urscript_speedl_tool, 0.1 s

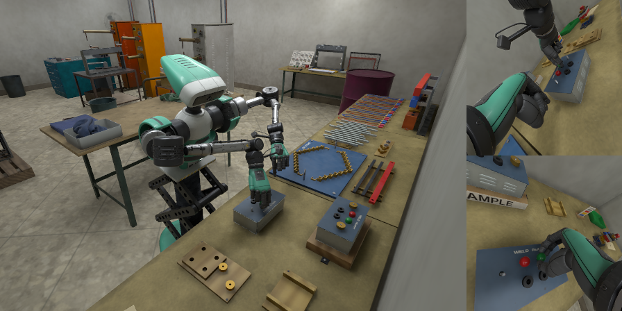R 106 634 782, -1 100 3, 20 3 -98, 16, tips 15 31 124, 23 62 125, 6 62 125, -10 42 59, -21 40 54. L 179 611 947, 0 94 -35, -1 35 94, 0, tips 21 -44 80, 17 -47 124, 6 -44 75, -10 -40 66, -22 -39 60. Base. Camera 721, -1 48 88, 100 1 0

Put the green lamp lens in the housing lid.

speedl(in_tool([0.005, 0.006, 0.027, 0.00, 0.00, 0.00]), a=5) # right
rq_move(251) # right
set_thumb([0.000, 0.000, 0.000]) # right
set_index([0.000, 0.000, 0.000]) # right
set_middle([0.000, 0.000, 0.000]) # right
set_ring([0.000, 0.000, 0.000]) # right
set_little([0.000, 0.000, 0.000]) # right
speedl(in_tool([0.000, 0.000, 0.000, 0.00, 0.00, 0.00]), a=5) # left
rq_move(255) # left
set_thumb([0.000, 0.000, 0.000]) # left
set_index([0.000, 0.000, 0.000]) # left
set_middle([0.000, 0.000, 0.000]) # left
set_ring([0.000, 0.000, 0.000]) # left
set_little([0.000, 0.000, 0.000]) # left
set_base([0.000, 0.000, 0.00])
